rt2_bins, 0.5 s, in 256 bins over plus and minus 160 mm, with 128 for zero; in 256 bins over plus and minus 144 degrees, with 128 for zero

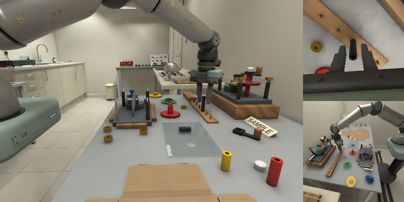R 697 190 854, 0 0 -100, 70 -71 0, 28. Base. Camera 451 -409 1029, 5 96 -28, 100 -6 -1

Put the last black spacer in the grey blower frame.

0 128 128 127 128 128 128 255 128 128 128
